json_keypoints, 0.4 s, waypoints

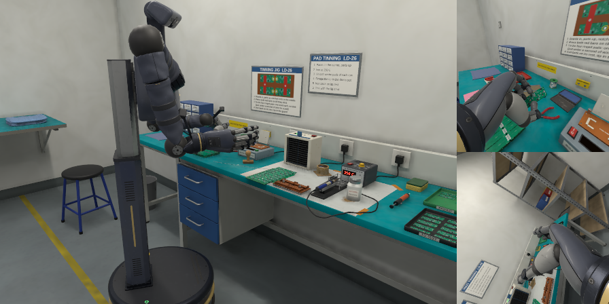R 278 -478 360, 79 59 15, 60 -80 -2, 96, tips 15 -12 123, 21 106 124, 4 106 125, -13 107 122, -28 104 102. L 430 392 174, 67 32 -67, 8 -93 -36, 9, tips 17 -30 106, 18 -64 108, 6 -44 67, -10 -41 60, -21 -40 54. Base. Camera -25 -1494 579, 24 93 -28, 97 -25 -1
{"right": {"points": [182.5, -548.7, 342.5, 243.0, -431.4, 361.4, 312.4, -524.3, 359.0], "thumb": [14.9, -12.0, 123.1], "index": [21.1, 105.6, 124.2], "middle": [3.9, 106.3, 125.3], "ring": [-12.5, 106.7, 121.6], "little": [-28.1, 104.3, 102.2]}, "left": {"points": [349.4, 354.1, 254.2, 431.3, 378.9, 168.9, 428.9, 405.7, 179.1], "thumb": [17.5, -30.0, 106.0], "index": [17.7, -63.6, 107.6], "middle": [6.4, -43.9, 67.2], "ring": [-9.8, -40.8, 60.0], "little": [-21.4, -40.2, 54.1]}, "base": [0.0, 0.0, 0.000]}

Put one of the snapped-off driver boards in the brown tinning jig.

{"right": {"points": [181.8, -549.9, 342.4, 242.3, -432.7, 361.3, 311.8, -525.6, 358.9]}, "left": {"points": [351.3, 352.1, 254.3, 433.0, 378.6, 169.5, 430.8, 402.1, 178.6], "thumb": [18.1, -30.8, 104.6], "index": [17.9, -59.7, 106.0], "middle": [6.4, -43.9, 67.1], "ring": [-9.9, -41.0, 59.9], "little": [-20.4, -40.1, 54.7]}, "base": [13.6, -1.1, -0.175]}
